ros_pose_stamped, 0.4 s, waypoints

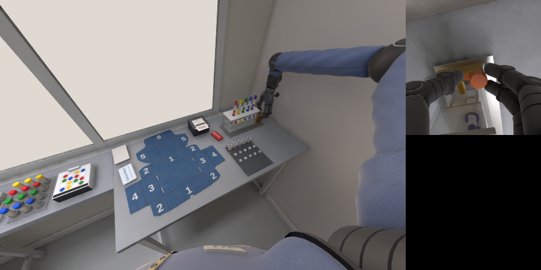R 881 -556 76, 0 0 -100, -100 -6 0, 32, tips 0 -27 176, 15 26 178, -15 29 179. Base. Camera 138 -21 668, 70 -10 -71, -14 -99 0
pose: {position: {x: 0.8808, y: -0.5556, z: 0.0760}, orientation: {x: -0.728, y: 0.686, z: -0.001, w: 0.003}}
gripper: {position: 0.0320}
thumb: {thumb_x: 0.0000, thumb_y: -0.0270, thumb_z: 0.1764}
index: {index_x: 0.0152, index_y: 0.0260, index_z: 0.1781}
middle: {middle_x: -0.0152, middle_y: 0.0290, middle_z: 0.1786}
base: {forward: 0.0000, left: 0.0000, turn_left: 0.000}

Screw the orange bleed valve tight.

pose: {position: {x: 0.8746, y: -0.5523, z: 0.0745}, orientation: {x: -0.851, y: 0.525, z: -0.001, w: 0.003}}
gripper: {position: 0.0298}
thumb: {thumb_x: 0.0000, thumb_y: -0.0268, thumb_z: 0.1762}
index: {index_x: 0.0152, index_y: 0.0257, index_z: 0.1780}
middle: {middle_x: -0.0152, middle_y: 0.0255, middle_z: 0.1781}
base: {forward: 0.0001, left: 0.0001, turn_left: 0.001}
